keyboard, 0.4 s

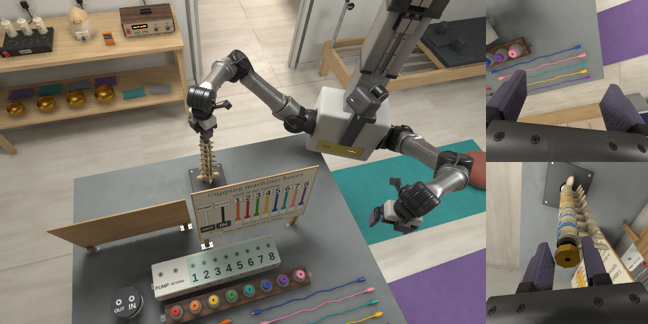R -96 880 696, 0 100 0, 67 -1 -74, 37. L 502 865 347, 0 100 0, 98 0 -20, 94. Base. Camera 1258, 5 84 54, 100 -5 0

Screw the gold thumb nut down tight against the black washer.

R> x17
